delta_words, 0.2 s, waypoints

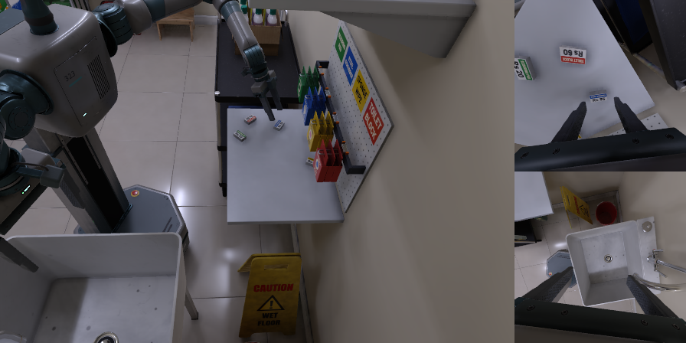R -348 568 287, 0 100 0, -28 0 -96, 128. L 139 906 1054, 42 89 -20, 46 -2 89, 66. Base. Camera 974, 5 78 62, 100 -7 0

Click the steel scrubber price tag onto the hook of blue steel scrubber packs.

R right 0 tipaway 0 L left 2 down 5 near 3 cw 1 tipleft 3 B500500500
